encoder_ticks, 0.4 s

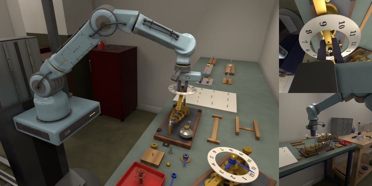R joints -13 44 15 72 -33 78 -91, 635 218 144, 0 -1 -100, 99 13 0, 16. Torso joints 534. Base. Camera 781 -530 461, -39 83 -41, 91 42 0
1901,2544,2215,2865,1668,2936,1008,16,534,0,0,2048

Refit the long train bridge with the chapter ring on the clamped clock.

1924,2541,2215,2894,1677,2904,1093,0,533,0,0,2048
